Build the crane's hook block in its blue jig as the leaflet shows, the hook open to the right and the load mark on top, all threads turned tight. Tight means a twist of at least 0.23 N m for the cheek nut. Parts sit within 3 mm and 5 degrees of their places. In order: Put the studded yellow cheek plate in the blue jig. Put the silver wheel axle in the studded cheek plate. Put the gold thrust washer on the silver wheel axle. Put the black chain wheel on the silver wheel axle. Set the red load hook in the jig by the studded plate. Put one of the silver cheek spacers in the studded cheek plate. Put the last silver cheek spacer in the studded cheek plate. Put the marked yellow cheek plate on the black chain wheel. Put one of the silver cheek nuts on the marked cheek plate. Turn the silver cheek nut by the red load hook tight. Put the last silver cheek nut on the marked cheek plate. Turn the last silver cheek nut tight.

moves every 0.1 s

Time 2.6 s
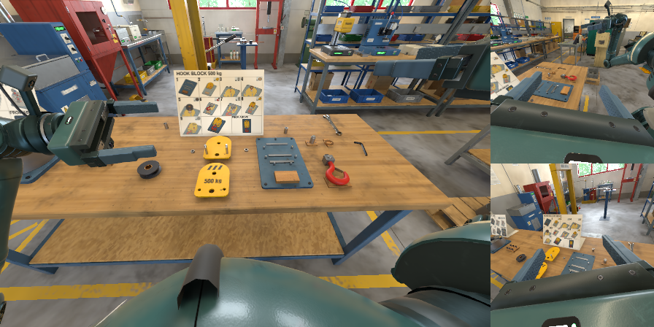C544 R569517334455520587588493547110e617577279 L461539318596508527525520405110e391588252 E489544

hold
hold
L500500502501499500500
L499500506502497501500
L498501510503496501500
L497501514505494502500
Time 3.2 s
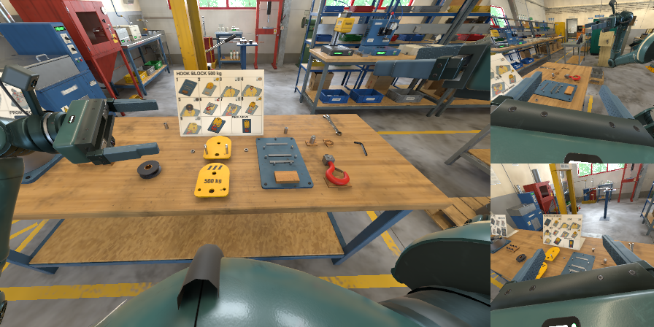C544 R569517334455520587588493547110e617577279 L460539321595508532529524407110e391588253 E489544

L496501517506492502500
L495500520507491503500
L493500523509489504500
L491499527511488505500
L489499529512487505500
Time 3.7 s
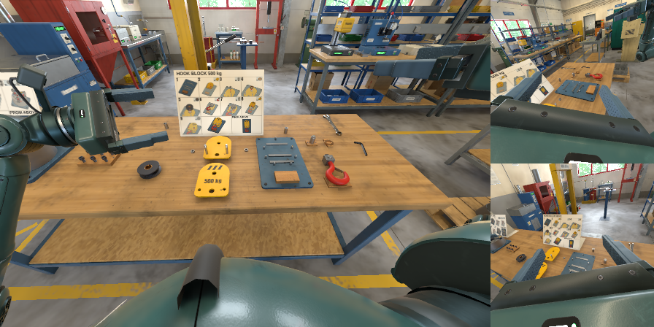C544 R569517334455520587588493547110e617577279 L457539333586507550543541420110e392587254 E489544

L486497530514485506500
L484496531516484508500
L482494532518483510500e499497503
L481492531519482511500e499497503
L478488530520481512500e500498504
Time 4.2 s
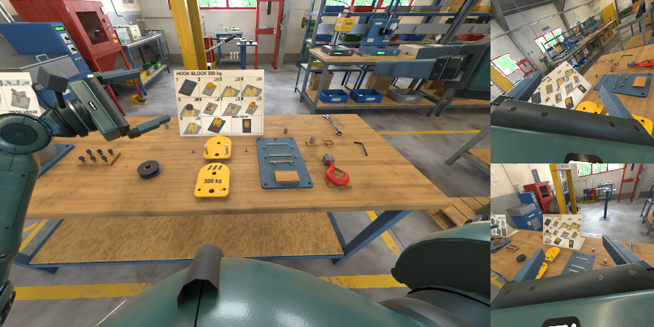C544 R569517334455520587588493547110e617577279 L448536350566499575554570453110e392587256 E489544

L477485528522481514500e502499505
L477482525524481516500e502498505
L479479521525481518500e502498505
L480476517526481519500e502498506
L483473512527481521500e503499506
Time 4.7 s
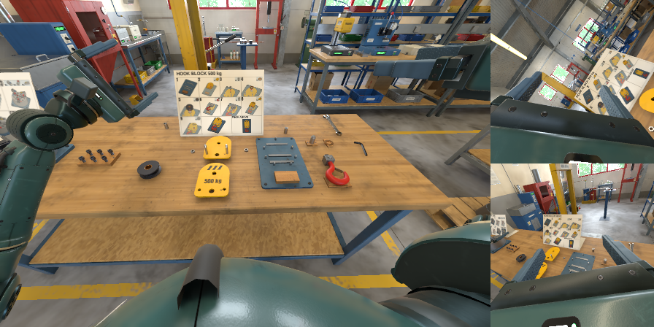C544 R569517334455520587588493547110e617577279 L436525362540477589534594508110e393585259 E489544

L487471507528481524500e503499506
L492470502529482526500e503498507
L498471498530483527500e503499507
L506472493530483529500e503498507
L513474489531484531500
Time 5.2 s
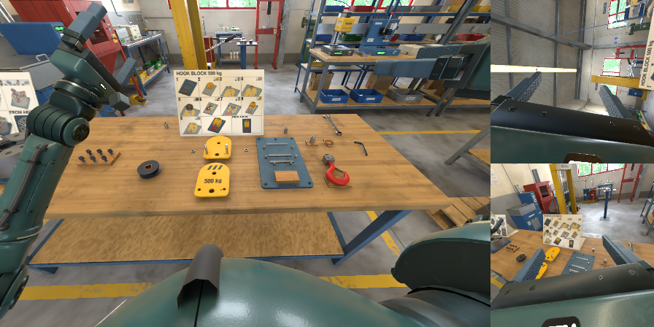C544 R569517334455520587588493547110e617577279 L435509361531447579477576561110e394584263 E489544

L521479485531485533500
L528485483531486534500
L535491482531487535500e504498508
L540499482531489536500e505498508
L544509482530490537500e504497507
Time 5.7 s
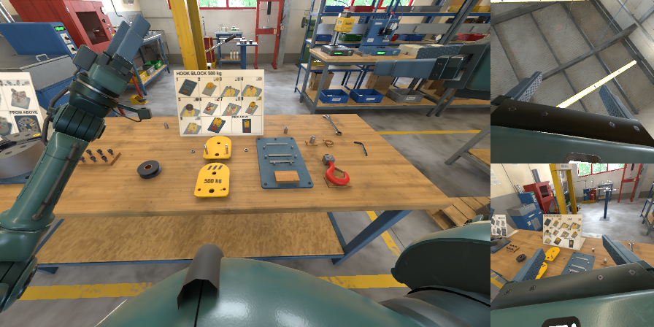C544 R569517334455520587588493547110e617577279 L452504352555435553432502573110e396583266 E489544

L545518484529491538500e502496507
L545528486528493539500e502496507
L543537490527494540500e502495507
L539544493526496540500e502495507
L533551497524497540500e502495507
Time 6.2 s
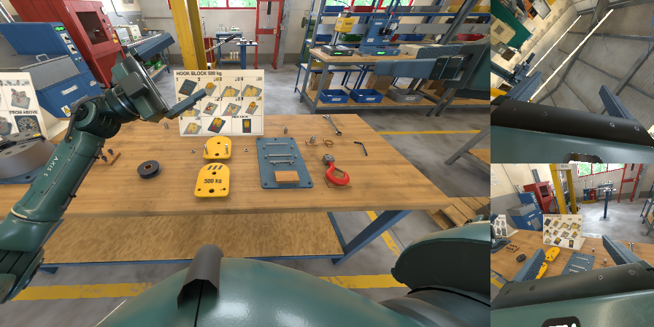C544 R569517334455520587588493547110e617576279 L475522346587466534453425546110e398580270 E489544

L526556501522498540500e502495507
L518559504520499540500e502495506
L510561507518500540500e502494506
L501561509517500539500e502494506
L493559511515500538500e502495506
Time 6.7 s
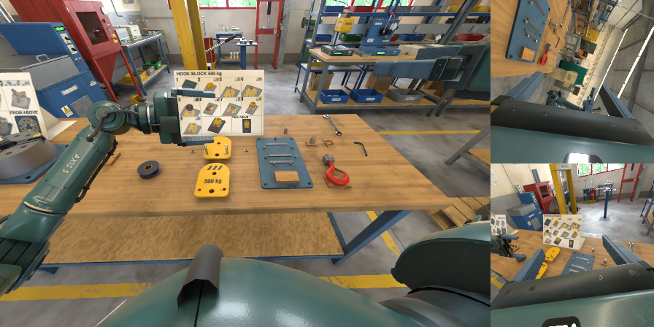C544 R569517334455520587588493547110e617577279 L481554350592522533519403512110e399578273 E489544

L486555512512501537500e502495506
L480551512510501536500e502495506
L474546512508500535500e502496505
L470540512507500533500e502496505
L468534512505500531500e502496505
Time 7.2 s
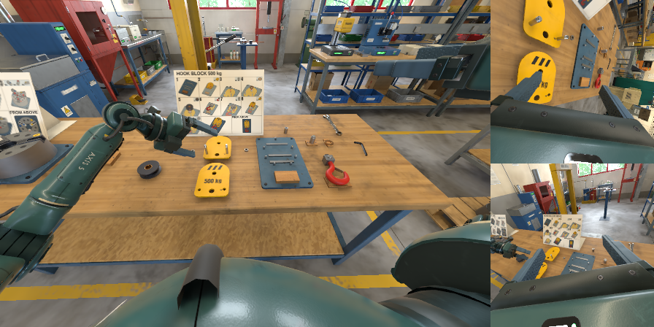C544 R569517334455520587588493547110e617577279 L469579356563567540573432497110e400576276 E489544

L467529510504500529500e502496505
L466523509503499526500e502496504
L466518507502499524500e502497503
L468514505501499522500e502497504
L471510504500499520500e502497504
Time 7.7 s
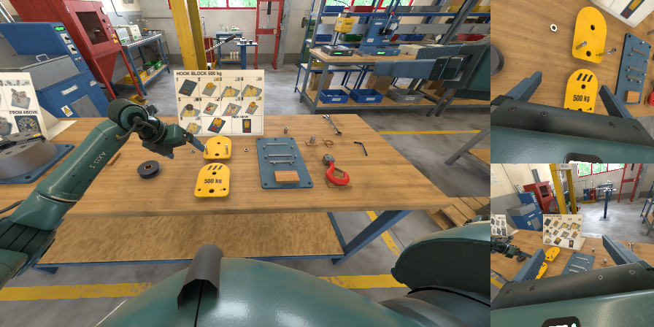C544 R569517334455520587588493547110e617577279 L452590360527586544596472496110e401574278 E489544

L474507504500498518500e502497503
L477505503500498515500e501497503
L480504502500499513500e501498502
L483502501500499510500e501499502
L488501500500499508500e501499501
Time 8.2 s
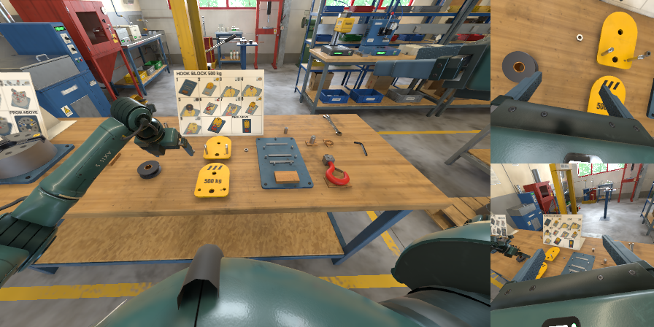C544 R569517334455520587588493547110e617577279 L441592362504590544600496499110e402573279 E489544

L491501500500499506500e501499501
L495500500e501499501
hold
hold
hold
B501497500
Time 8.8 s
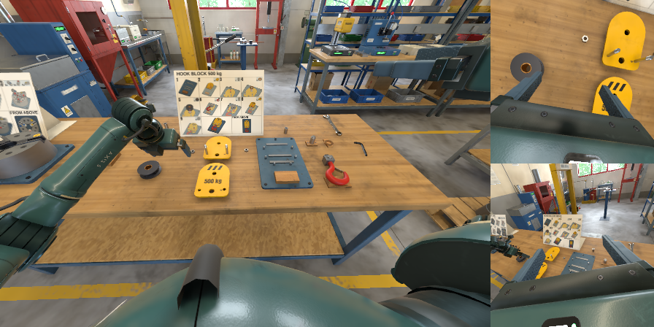C544 R569517334455520587588493547110e617577279 L439592362500590544600500500110e402573279 E489544

B504492501
B507486502
B510480502
B513475503
B515471503
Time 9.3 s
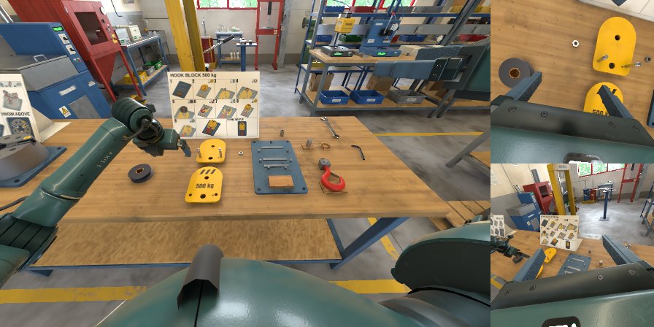C544 R569517334455520587588493547110e616577278 L439592362501590544600500500110e401573279 E489544

L500500501 B516468504
B517465504
B518464504
B518464504
B518466504
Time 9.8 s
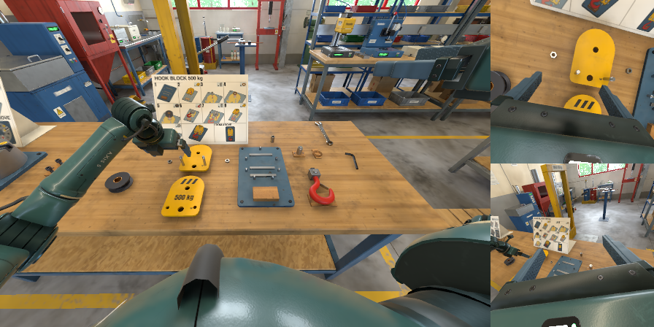C544 R569517334455520587588493547110e616577278 L439592362501590544600500500110e400573278 E489544

B516468504
B515471504
B513474503
B510479502
B507485502
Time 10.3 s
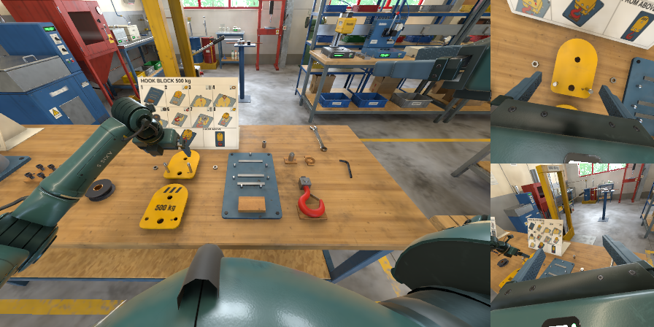C544 R569517334455520587588493547110e616577278 L439592362500590544600500500110e401573279 E489544

B504492501
hold
hold
hold
hold
hold
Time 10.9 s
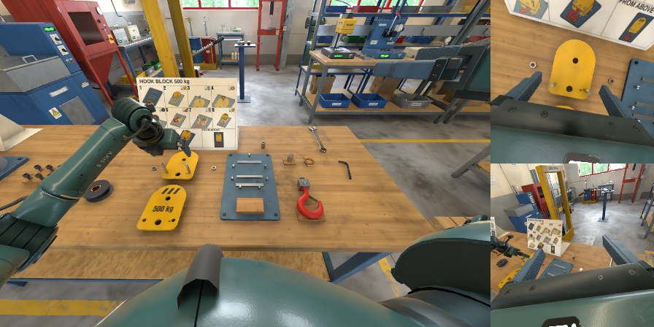C544 R569517334455520587588493547110e617577279 L439592362501590544600500500110e402573279 E489544

R496501509498500499460 L501507496
R492501519496501498460 L503515492499501500500
R487501531494501498460 L502521493
R483501538492501497461 L501522496
R484502537492501497500e520450498 L500519498
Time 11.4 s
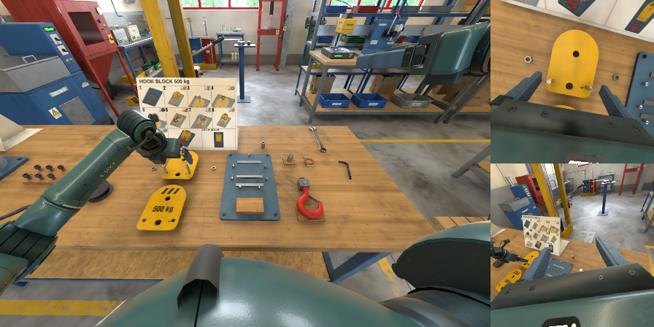C544 R563518346456529585588494547081e623565280 L440600359501590543600500499110e401577276 E489544

R488502532493501498500e512456501 L500516499
R490502530494501498500e496478519 L500514500
R487502536493502498500e476496543 L500513500500501501500
R482503544491502497500e462499556 L500513500500501501472
R480511544491501496500 L500509500500500500500
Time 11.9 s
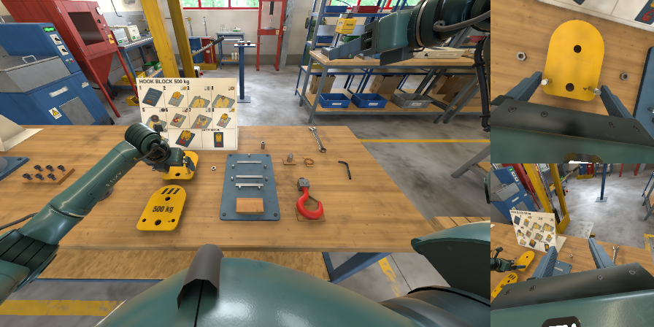C544 R556519365460543581589497545060e617553294 L440608359500590543600501498107e401580274 E489544

R483524538491501496500
R488538529492501497500
R492547522494501497500
R495553515492502496500
R497554509488502495500
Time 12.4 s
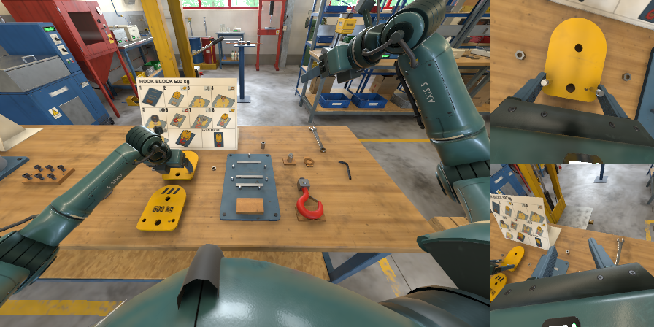C544 R550539380466558574590497544060e609558301 L440609359500590543600500499096e401580274 E489544

R498555505485502495500
R499556504485503495500
R500556503486503494500
R500556501486502494500
R500555500487502495500
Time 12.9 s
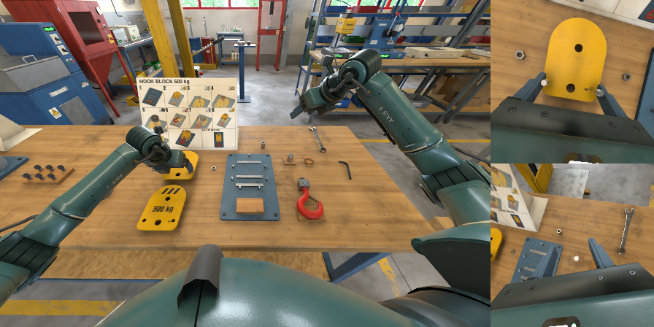C544 R549569382475579557591499541060e606564302 L440609359500590543600500499096e401580274 E489544

R501555500488502496500
R501553499489501496500
R501550498490501496500
R500540498492501497500
R501529499495501498500
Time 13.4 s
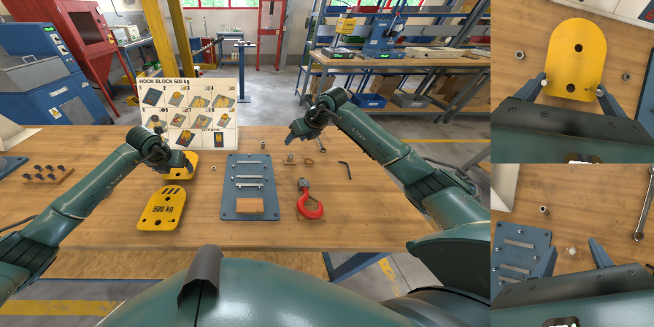C544 R549596381483590541592500539060e602570302 L440609359501590543600500499096e401580274 E489544

R501515500497501498500
R500506499
R500500500500500500500
hold
hold
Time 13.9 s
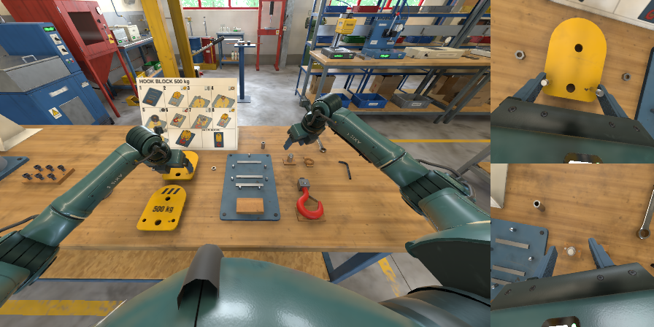C544 R549600381484591539592500538060e602571302 L440609359501590543600500499096e401580274 E489544

L500494500
L501485500
L507472500
L517462498
L530466497502500500500
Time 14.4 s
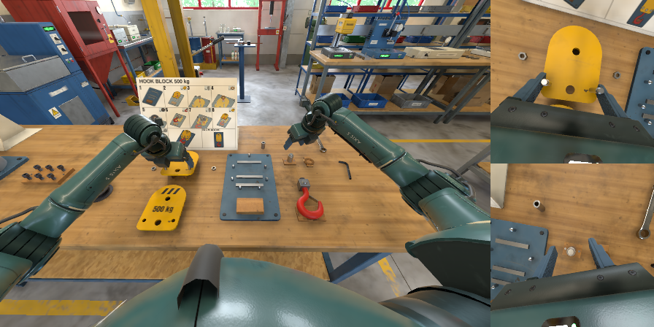C544 R550600381484591539592500538060e602571302 L443600358500591541600500498095e403577278 E489544

R500500499 L542475496
L549487494e520495517
L550492494e519491517
L550496494502500499500e519488517
L550496494e523491516
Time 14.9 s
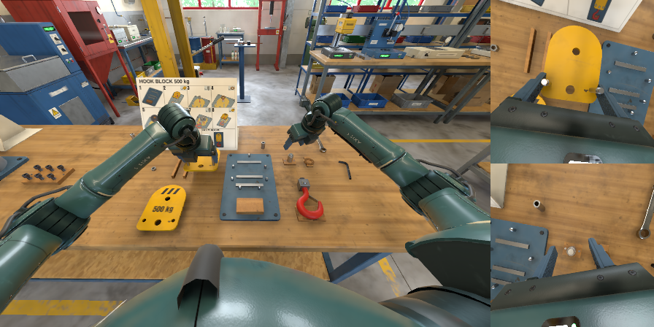C544 R549600381484591539592500538060e602571302 L468594355501591542600500499095e414572287 E489544

L551497494503500500500e525489517
L551497494e528489516
L550497494e531489515
L550498493e532486514
L546504494e530490510
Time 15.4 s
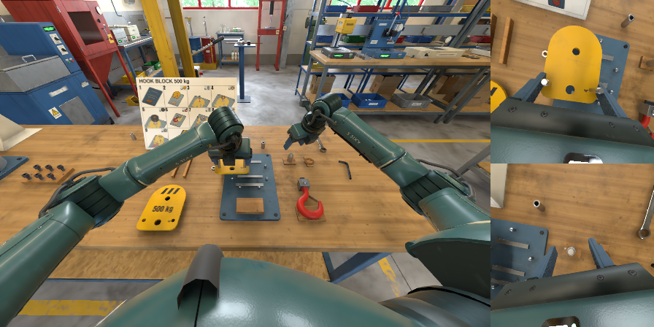C544 R549600381484591539592500538060e602571302 L495594352501590543600500499095e430566296 E489544

L541510494502500499500
L528514496
L513512498
L502508499
L500504499
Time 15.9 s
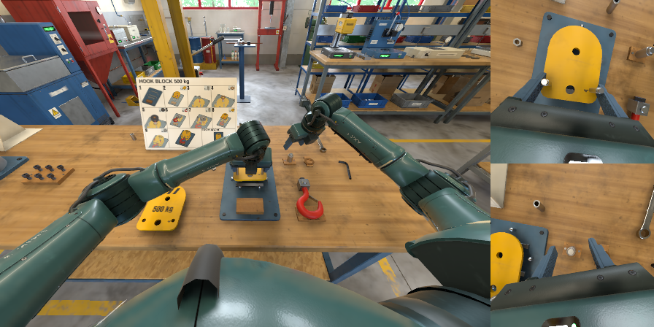C544 R549600381484591539592500538060e602571302 L507601350502590543600499499095e439567297 E489544

hold
L500499500
L500498500502500500500
hold
hold
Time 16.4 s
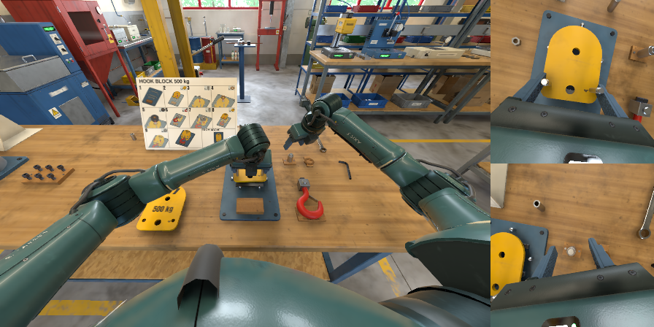C544 R549600381484591539592500538060e602571302 L507602350502590543600499499095e439568297 E489544

L500497499502500500500
hold
L500499501503501500500
L500501502505502500500
L501502502505503500500
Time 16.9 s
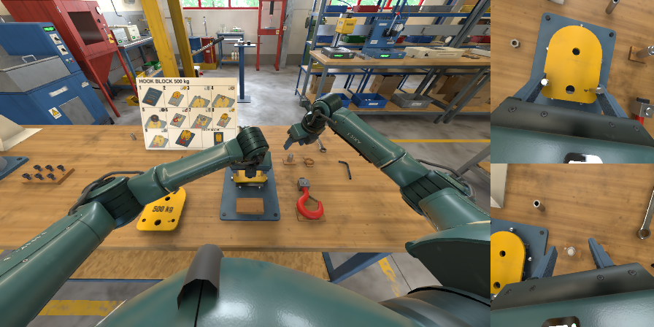C544 R549600381484591539592500538060e602571302 L507603351502588547600499497095e438568296 E489544

L501502501
L501502501503501501500
L500503500
L500503500
L500504500
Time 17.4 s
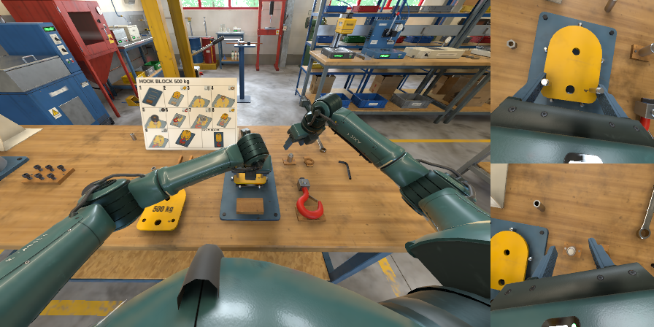C544 R549600381484591539592500538060e602571302 L508606351502588548600500496095e438570296 E489544

L500504500
L500504500
L500505500
L501507500501500500500
hold
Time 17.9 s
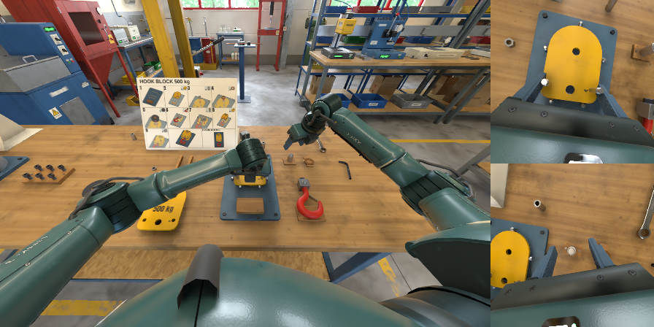C544 R549600381484591539592500538060e602571303 L508608351504586551600498496095e437571295 E489544

L500498500501500500500
L501498500499500501500
hold
hold
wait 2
L500498499501500500500
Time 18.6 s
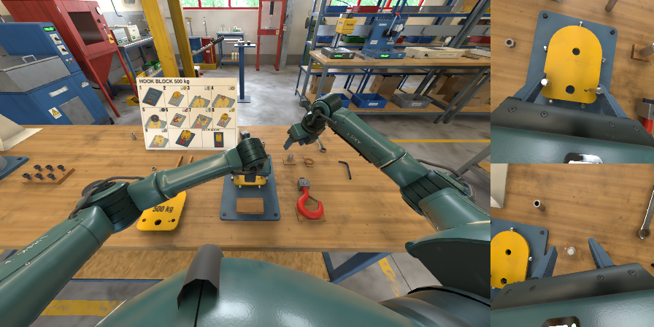C544 R549600381484591539592500538060e602571302 L508607351503586550600499496095e437571295 E489544

hold
hold
hold
hold
L500500500500500500513
hold
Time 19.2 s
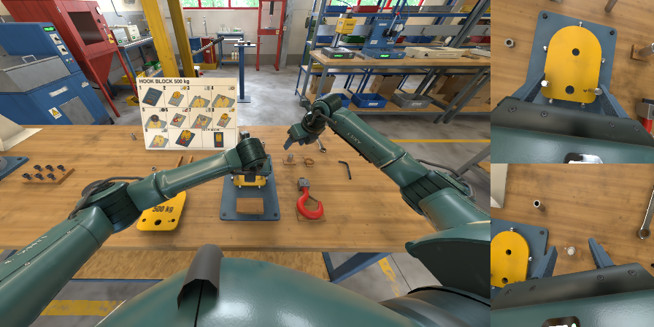C544 R549600381484591539592500538060e602571302 L508607351504586550600498496103e437571295 E489544

hold
L500501500
R500498500 L500496500499500501500
R501493498 L500487501498500501500
R502490496 L500477502
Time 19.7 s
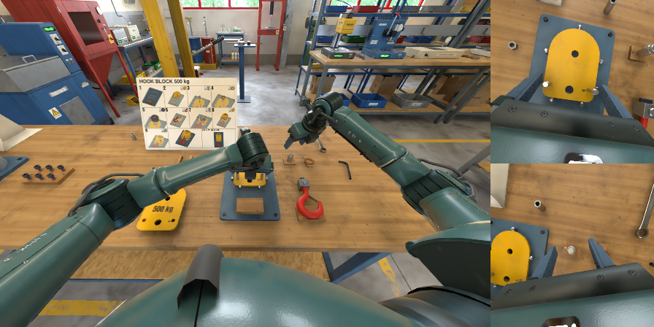C544 R550598381484591539592500538060e602570302 L508604351503587549600499496108e438569296 E489544

R502493495 L500468501499500500500
R502497495 L494464500499499500500
R503499496 L481467499499498500500
L465475498498496500500
R500500499 L452486496498496500500
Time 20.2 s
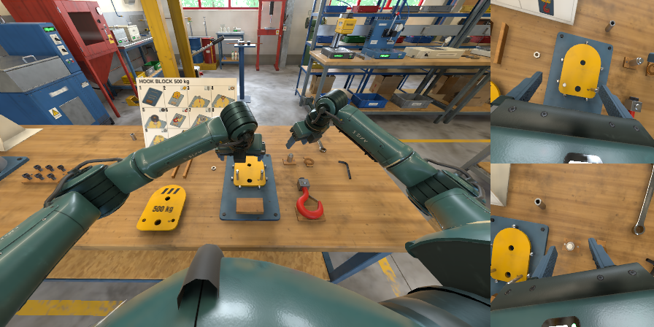C544 R551597379484591539592500538060e604570301 L497588351501588547600499499108e432562298 E489544

R500500499 L446494496498496500500
L444499496499497500500
L444500495499497500500
L444501495498497500500
L444500495498497501500
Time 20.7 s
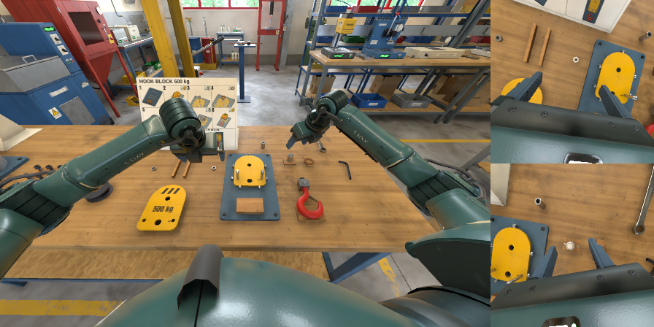C544 R551597379484591539592500538060e604570301 L467587349499589546600499505108e409563289 E489544

L444500495498497501500
L444500495499496500500
L444500496499496500500
L444500496498497500500
L444501495498497500500
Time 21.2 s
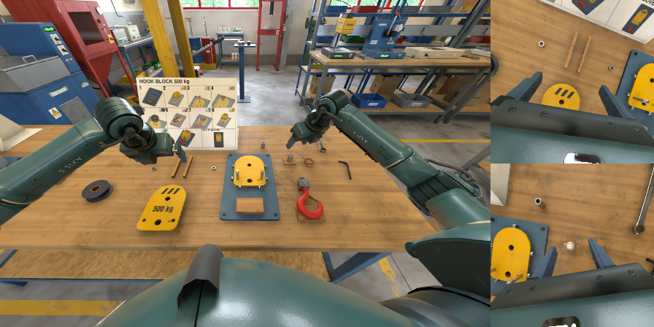C544 R551597379484591539592500538060e604570301 L437587346496590543599500511108e390562275 E489544

L444500495499497500500
L444500495499497500500
L444500495499497500500
L444500495498497501500
L444500495498496501500
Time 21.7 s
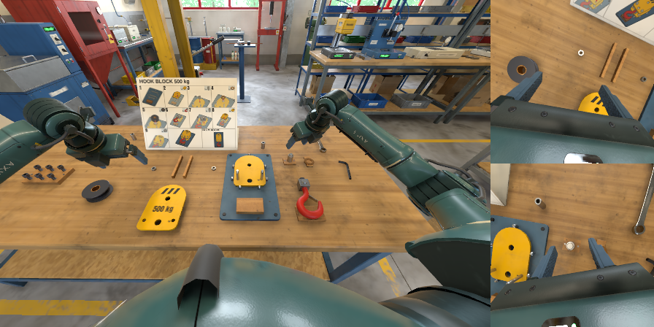C544 R551597379484591539592500538060e604570301 L407587344493591541599500516108e378558259 E489544

L444500495499496500500
L444503495499497500500
L445508495499497500500
L452517495499497500500
L463531495
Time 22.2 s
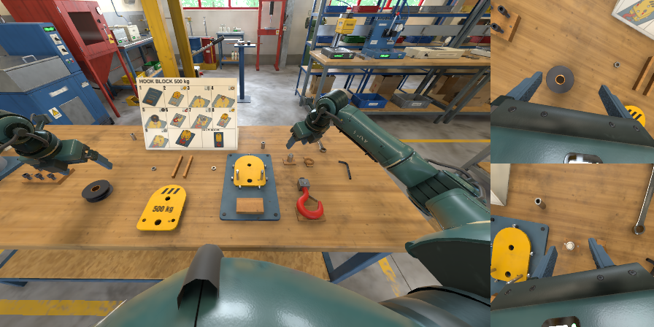C544 R551597379484591539592500538060e604570301 L381590342491592539598500521108e373555248 E489544

L476536497500499501500
L488531498500499501500
L496520499
L500509499
hold
